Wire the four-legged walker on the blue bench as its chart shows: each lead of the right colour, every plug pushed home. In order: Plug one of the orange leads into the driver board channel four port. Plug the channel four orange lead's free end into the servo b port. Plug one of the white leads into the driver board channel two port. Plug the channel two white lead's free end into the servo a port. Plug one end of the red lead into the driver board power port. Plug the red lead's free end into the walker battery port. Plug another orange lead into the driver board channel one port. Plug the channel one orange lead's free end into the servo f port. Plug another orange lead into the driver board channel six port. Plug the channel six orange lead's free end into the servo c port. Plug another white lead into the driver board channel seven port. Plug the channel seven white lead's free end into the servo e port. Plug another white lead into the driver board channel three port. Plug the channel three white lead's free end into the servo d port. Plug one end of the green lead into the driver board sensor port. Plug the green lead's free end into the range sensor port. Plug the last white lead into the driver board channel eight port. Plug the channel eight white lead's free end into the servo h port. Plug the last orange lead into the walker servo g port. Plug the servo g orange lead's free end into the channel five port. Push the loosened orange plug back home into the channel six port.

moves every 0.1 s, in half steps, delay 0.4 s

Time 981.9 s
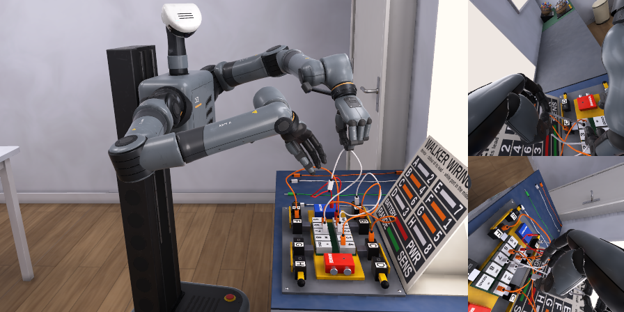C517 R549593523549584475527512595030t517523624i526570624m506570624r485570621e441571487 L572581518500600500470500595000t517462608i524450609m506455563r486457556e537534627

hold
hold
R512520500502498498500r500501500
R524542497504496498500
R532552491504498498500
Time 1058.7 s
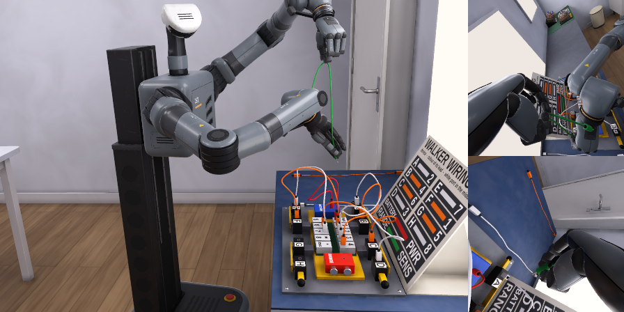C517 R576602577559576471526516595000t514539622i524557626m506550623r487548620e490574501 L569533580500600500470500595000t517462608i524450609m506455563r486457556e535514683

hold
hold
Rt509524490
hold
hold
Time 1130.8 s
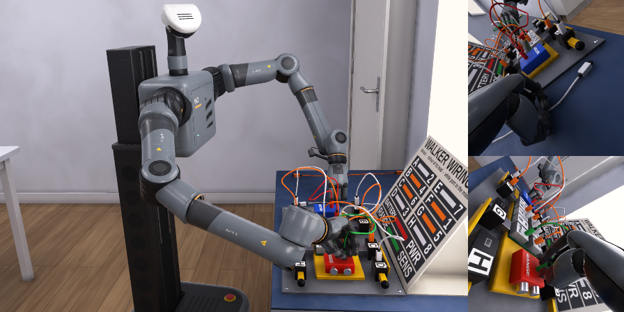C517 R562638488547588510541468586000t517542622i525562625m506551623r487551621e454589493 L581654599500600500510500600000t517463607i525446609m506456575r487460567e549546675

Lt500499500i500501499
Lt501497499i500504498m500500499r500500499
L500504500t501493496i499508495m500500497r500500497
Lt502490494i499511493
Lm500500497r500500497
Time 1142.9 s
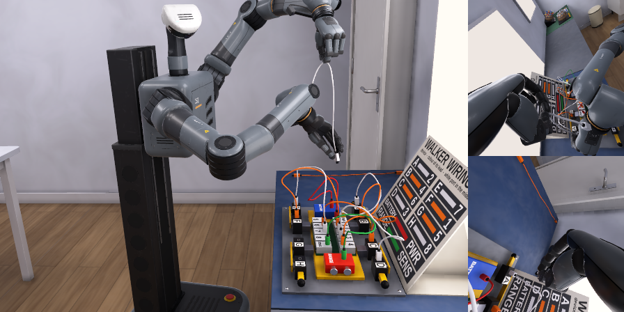C517 R574603578550576458547517587000t517538622i524547622m506561626r487550621e493579505 L569533580500600500471500596000t517461607i524450609m506455563r486457556e519496678

Ri501516502m500506500
Rt500494501r499509500
hold
hold
Ri500501500
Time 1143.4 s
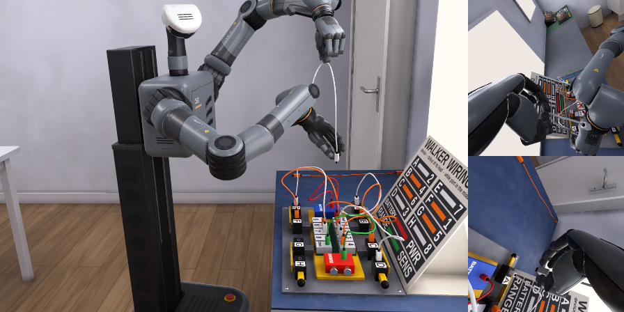C517 R574603578550576458547517587024t517527623i525564624m506570625r486564621e493579505 L569533580500600500471500596000t517461607i524450609m506455563r486457556e519496678

hold
hold
hold
hold
hold
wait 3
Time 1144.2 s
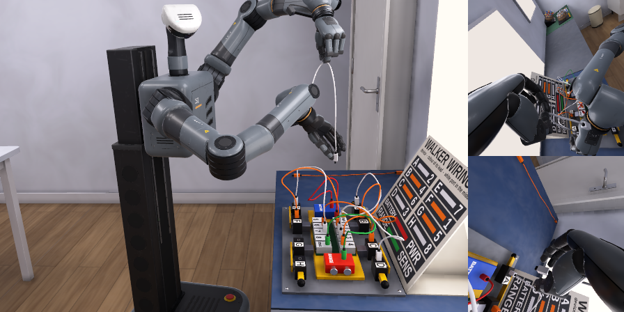C517 R574603578550576458547517587031t517523624i526570625m506571625r485570621e493579505 L569533580500600500471500596000t517461607i524450609m506455563r486457556e519496678

hold
hold
hold
hold
hold
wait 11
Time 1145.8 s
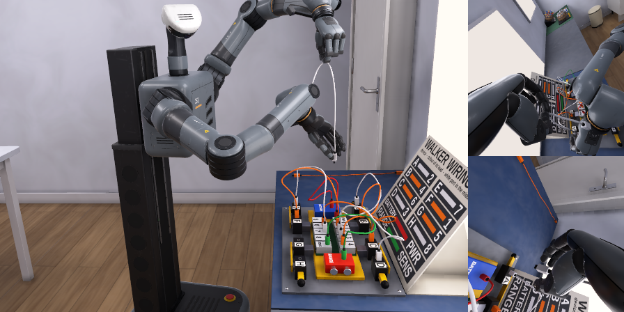C517 R574603578550576458547517587031t517523624i526570625m506571625r485570621e493579505 L569533580500600500471500596000t517461607i524450609m506455563r486457556e519496678

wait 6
R502500500498502500500t500504500i500496500m500496500r500497500
R504502498t500505500i499494500m500494500r500495500
Rt500505500
R502500500t500504500i499494500m500494500r500495500
Rt500504500i499494500m500494500r500495500
Rt500504500i499494500m500494500r500495500
Rt500504500i499494500m500494500r500495500
Rt500504500i499494500m500494500r500495500
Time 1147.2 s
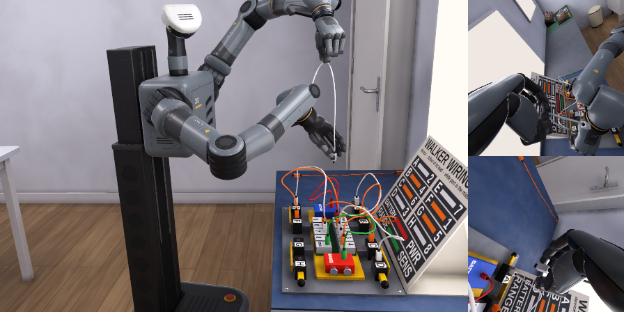C517 R574604578549576457547518586022t517527624i525565625m506566625r486566621e494579505 L569533580500600500471500596000t517461607i524450609m506455563r486457556e519496678

Rt500505500m500494500r500495500
Rt500501499i500497499m500499499r500495500
Rt501513496i499491497m500497498r501492500
Rt503525490i499485493m500494496
Rt504532486i498481491m500491496
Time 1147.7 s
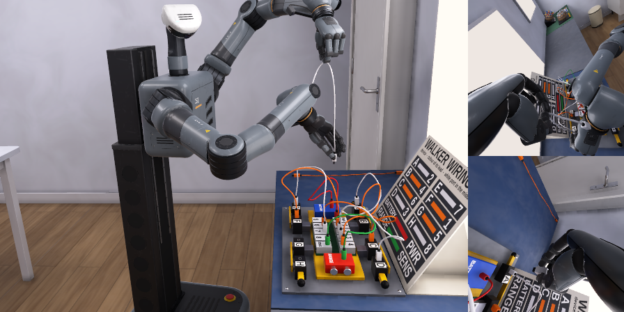C517 R574604578549576457547518586009t517532624i524558626m506557625r486559621e494579506 L569533580500600500471500596000t517461607i524450609m506455563r486457556e519496678

Ri498479490
Rt507527488i498477490
Ri498476489
Rt508525489
hold
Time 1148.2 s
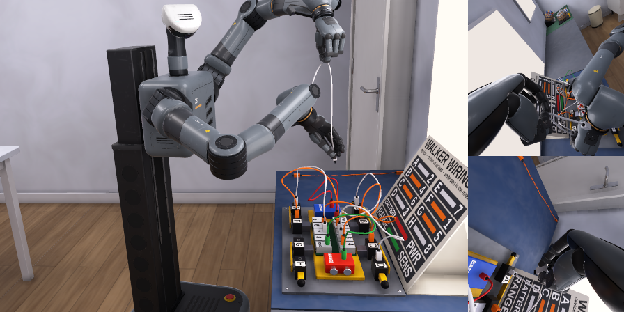C517 R574604578549576457547518586002t515537622i524557625m506553624r487550621e494579506 L569533580500600500471500596000t517461608i524450609m506455563r486457556e519496678

hold
hold
hold
hold
hold
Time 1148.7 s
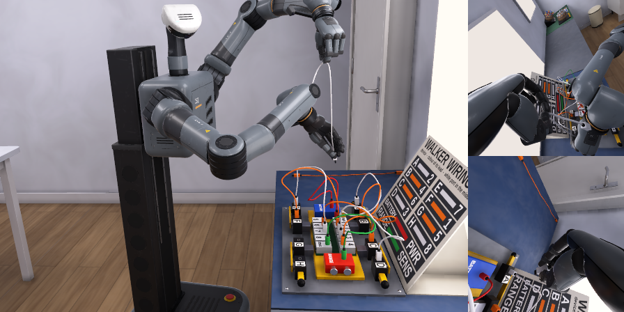C517 R574604578549576457547518586001t515538622i524558626m506553624r487549621e494579506 L569533580500600500471500596000t517461608i524450609m506455563r486457556e519496678

hold
hold
Rt509526489
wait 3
R493484476510498500500t508526488i498474488 L497486480
R488466452522496499500 L496472458
R481456433530496499500 L494464440502500500500
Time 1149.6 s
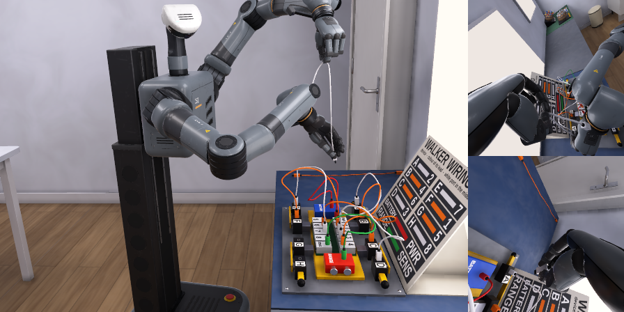C517 R574604578549576457547518586001t516538622i524558626m506552624r487549621e494579506 L569533580500600500471500596000t517461608i524450609m506455563r486457556e519496678

R479452423534494499500 L493464432
R479458419534494499500 L493472428
R479468415532494501500i498473487m500497498 L495484426
R477480411530496501500t506525489i498473487m500497500r500498500 L497498424
R475492409528496499500 L495510420
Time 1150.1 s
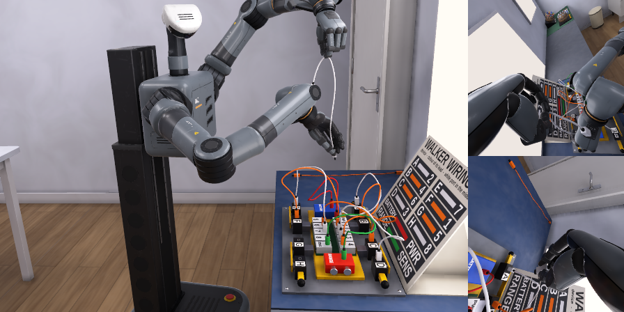C517 R572598570550581469545506589000t516538622i524558626m506552623r487549621e484579498 L568527572500600500471500596000t517461607i524450609m506455563r486457556e520495670

R472500407526496499500 L495516418
R470504407524496501500 L495520418
R467512413522496501500t504527487i498476490m500494497 L495530420
R461524421518498501500 L495540424
R455538432510498502500 L495552428
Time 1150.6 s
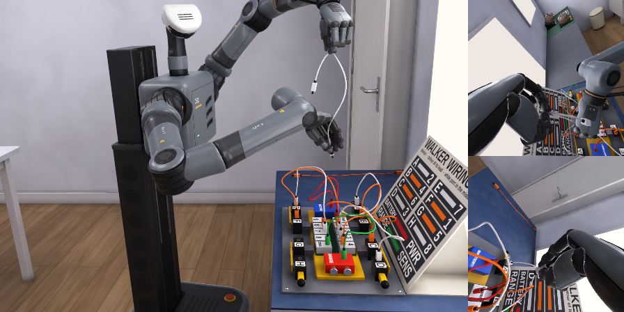C517 R565590548551586498540478589000t518541622i524556626m506549623r487548621e459582491 L567524551499600501471499596000t517461607i524450609m506455563r486457556e522497649

R452550444506498500500e445532518 L496562434
R454564456502500500500t505527487i498473488m500493496e449534522 L498574446
R463576467 L498584460e515540479
R477586483 L499590478e520522503
R490590492 L502590494
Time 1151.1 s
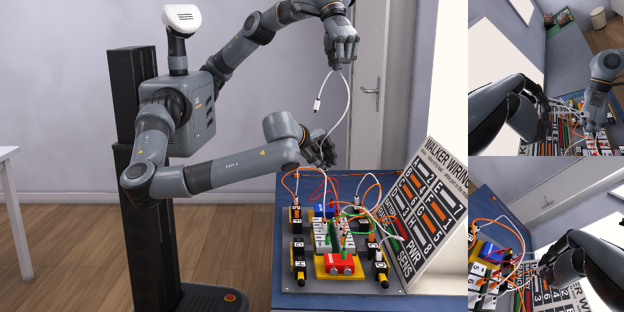C517 R555595525551585515538462585000t516542622i524558627m506549623r487547621e443590493 L566534529500600501471499596000t517461607i524450609m506455563r486457556e522509628

R500590500 L502588502
R508588504 L498588502
R522576503 L498574500
R536560503 L500558500
R542536502 L500536502
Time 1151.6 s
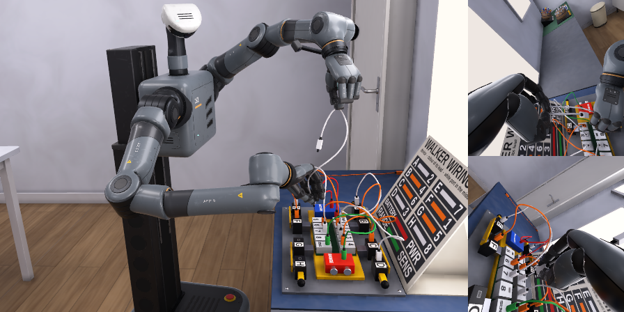C517 R547616518551584516537461584000t515541622i525559627m506549623r487547621e432599499 L565557520500600501471499596000t517461607i524450609m506455563r486457556e526517624

R536516503 L500518502
R520504501
hold
hold
hold
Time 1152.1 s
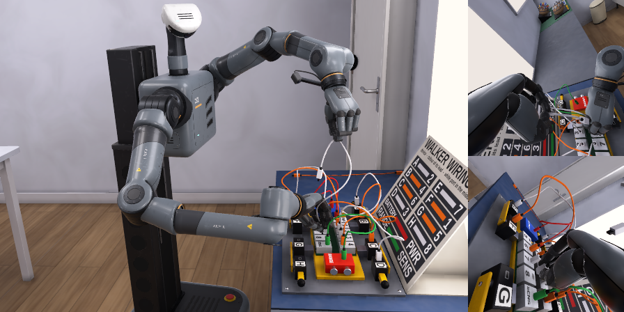C517 R555634518551584516537461584000t515541622i525560627m506549623r487547621e439606503 L565576520500600501471499596000t517461607i524450609m506455563r486457556e530520626

hold
hold
hold
hold
hold
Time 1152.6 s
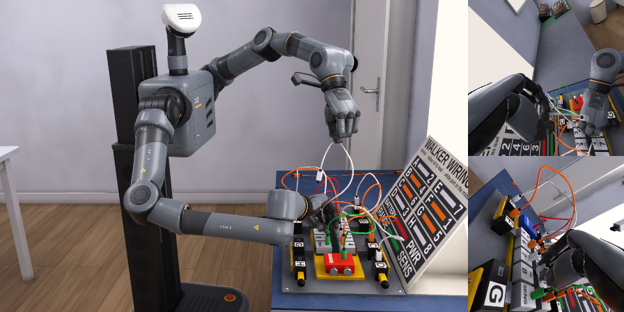C517 R557635518551584516537461584000t515541622i525560627m506549623r487547621e441606503 L565576520500600501471499596000t517461607i524450609m506455563r486457556e530521626

hold
hold
hold
hold
R500500500500500502500
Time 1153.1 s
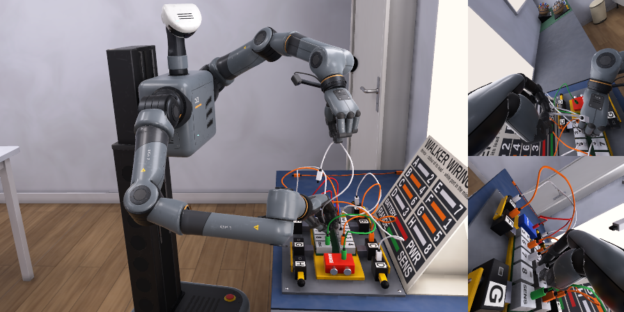C517 R557635518551584516537462584000t515541622i525560627m506549623r487547621e441606503 L565576520500600501471499596000t517461607i524450609m506455563r486457556e530521626

R502500500504502510500
R504502498507504516500
R504502498507504518500e518494493
R504502500507504516500
R502502500504502510500
R500502498
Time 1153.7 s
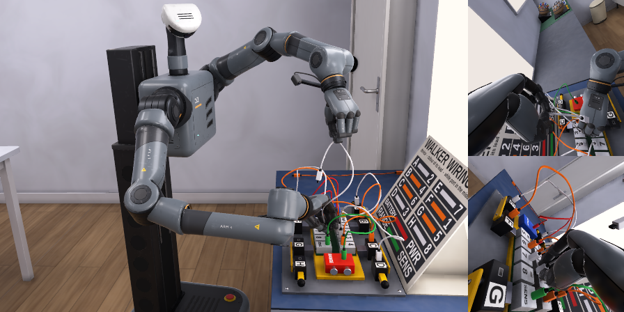C517 R557635518548586517539462584000t515541622i525560627m506549623r487547621e442605502 L565576520500600501471499596000t517461607i524450609m506455563r486457556e530521626

R500504500
R500506502
R500508502
R500508500
hold
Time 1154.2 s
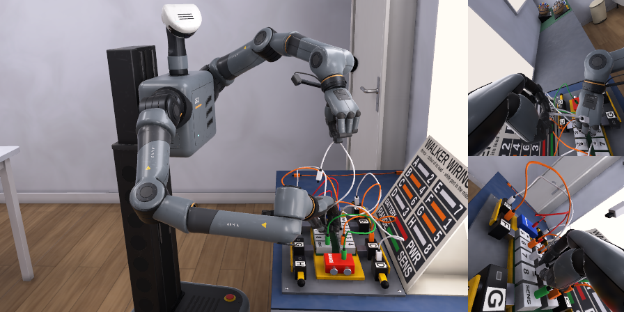C517 R558636518539590519545463581000t515541622i525560627m506549623r487547621e446604501 L565576520500600501471499596000t517461607i524450609m506455563r486457556e530521626

hold
R500500500
R498492500
R498492500500500502500
R498496500502500504500
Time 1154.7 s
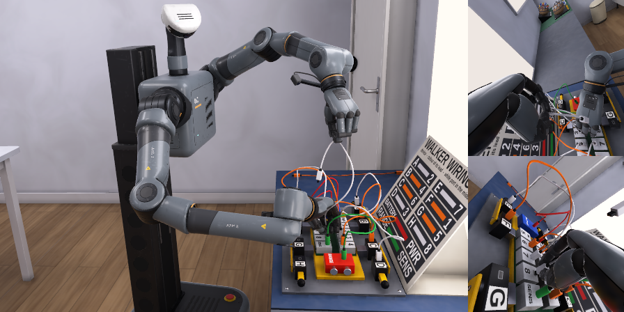C517 R557637518539590519545463581000t515541622i525560627m506549623r487547621e446604501 L565576520500600500471500596000t517461607i524450609m506455563r486457556e530521626

R498502500
R498506500
R500508500
R500506500
R500506500
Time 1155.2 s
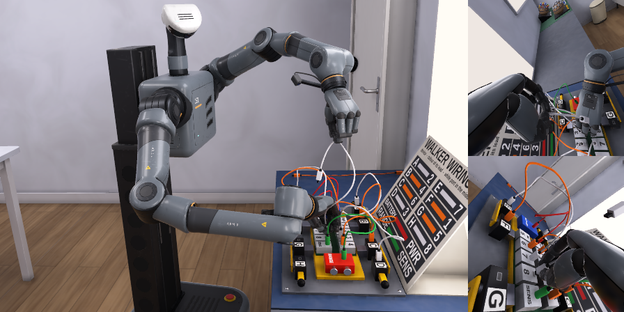C517 R557636518538590520546463581000t515541622i525560627m506549623r487547621e446604501 L565576520500600501471499596000t517461607i524450609m506455563r486457556e530521626

hold
hold
hold
R500508500500504500500
R500514498500506500500
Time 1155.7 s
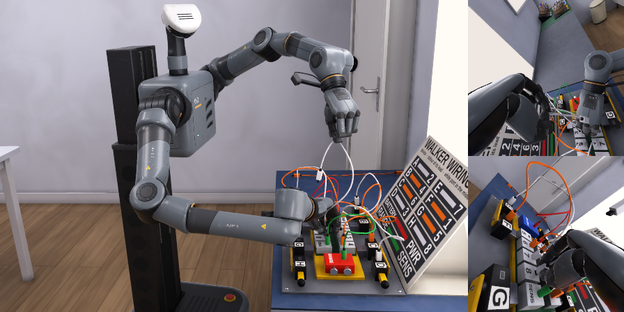C517 R557637518537590520546463581000t515541622i525560627m506549623r487547621e446604501 L565576520500600501471500596000t517461607i524450609m506455563r486457556e530521626

R498516498
R500518498
R502520498498496502500
R502520498498492502500
R502522498500492502500
R502520498500492502500
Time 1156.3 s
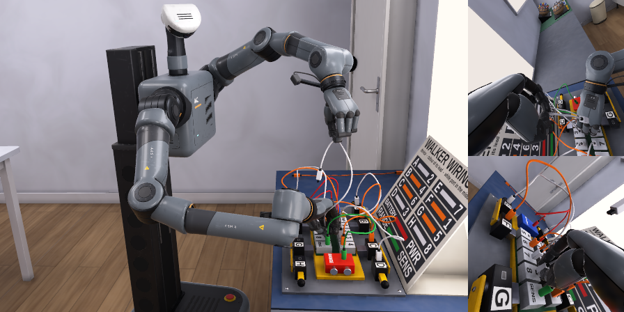C517 R557637518538590520548462579000t515541622i525560627m506549623r487547621e445604501 L565576520500600500471500596000t517461607i524450609m506455563r486457556e530521626

R500520498
R500522498498502502500
R500522498498506502500
R500520498498506502500
R500518498498504502500
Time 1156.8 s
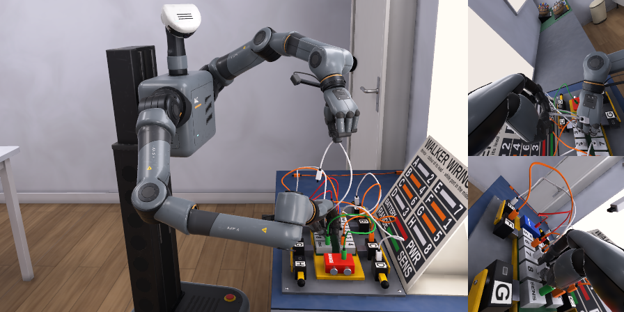C517 R557638518537590522543462582000t515542622i525561627m506549623r487547621e447605501 L565576520500600500471500596000t517461607i524450609m506455563r486457556e530521626

R500520498
hold
hold
R500502498500500502500t506526487i498473490
R498502498t504516492i498479492m500499498r500506501
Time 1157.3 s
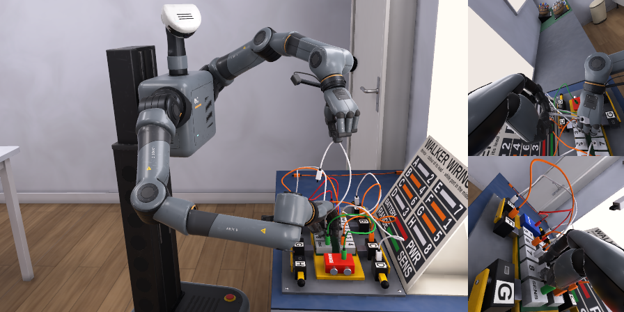C517 R557639518538590521545462581000t515542622i525561627m506549623r487547621e446605502 L565576520500600500471500596000t517461607i524450609m506455563r486457556e530521626

Rt502497500i500496497m500510501r499511500
R498504498498502500500t502483502i501508498m500515501r498523502
Rt501480502i501509497m500520502r498517500
R496498498t501479502i501509497m500515500r499512499
R490484502t501484501i500504499m500507500
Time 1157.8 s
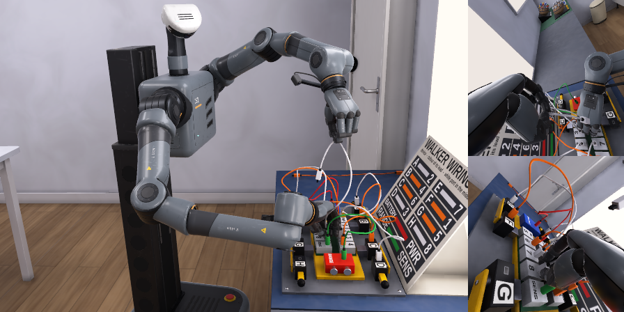C517 R557639517537590521545462581000t515542622i525561628m506550623r487549621e446605501 L565576520500600501471499596000t517461607i524450609m506455563r486457556e530521626

R482468501t500485502i500501500m500501500r500505499
R470450501496498500500t500494501i500499501r500502500
R460438504490496498500t499502500r500500501
R456446506480492497500t500505500i500499500r500499501
R454458504472488495500
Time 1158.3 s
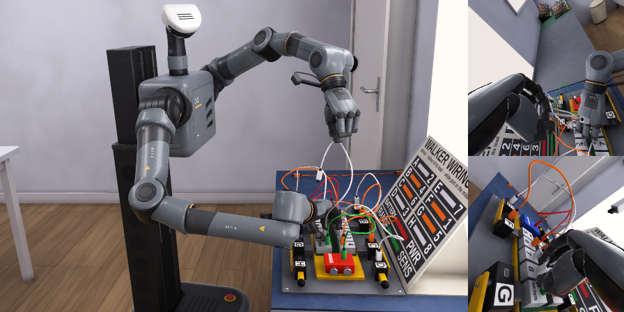C517 R556637517538590520546463580030t517525623i526572624m506571624r485570621e444604501 L565576520500600500471500596000t517461607i524450609m506455563r486457556e530521626

R458452502468488493500t500503500r500499500
R464438501466488493500
R474420507466488495500e483440479
R484408513468488495500e501442480
R501404522468490495500
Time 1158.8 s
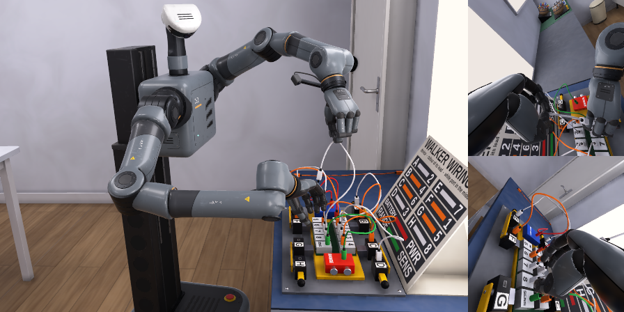C517 R546625518539592511542472586032t517522624i526570625m506570625r485571621e434594496 L565576520500600501471499596000t517461607i524450609m506455563r486457556e530521626

R515410529470490495500
R521422531476492497500
R523436531480494497500
R519450525484494497500
R515462517488494496500
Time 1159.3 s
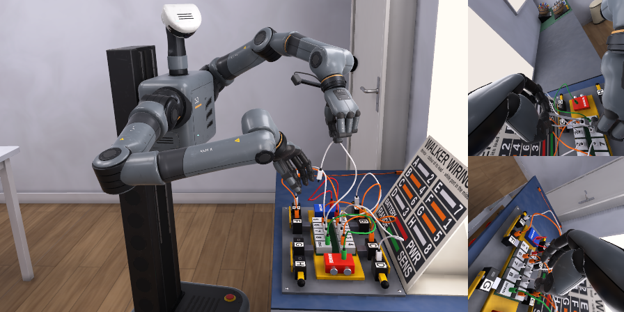C517 R540602519545588483531502595030t517523624i526570624m506570625r485571621e431577490 L565576520500600501471499596000t517461607i524450609m506455563r486457556e530521626

R508480510
hold
hold
hold
hold
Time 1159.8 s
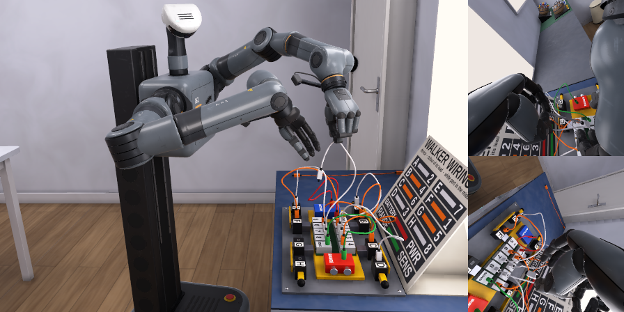C517 R545585526549582470525520595030t517523624i526570624m506570625r485571621e441563487 L565576520500600501470499596000t517461607i524450609m506455563r486457556e530521626

R500500502
hold
R500500502
hold
hold
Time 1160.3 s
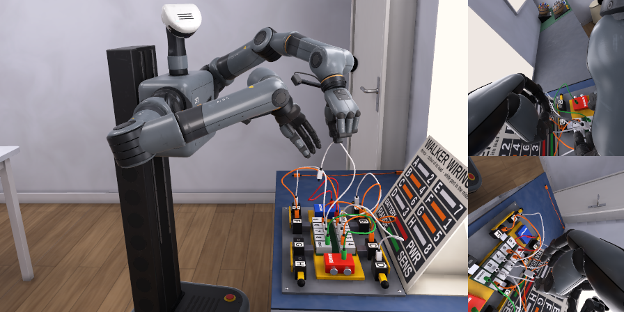C517 R545584526550581470525520595030t517523624i526570624m506570625r485571621e441563487 L565576520500600501471499596000t517461607i524450609m506455563r486457556e530521626

R514518497502498502500t500499500
R526538493506498504500
R530548489506498504500
R530548487
R524540489e516530503
R518528491
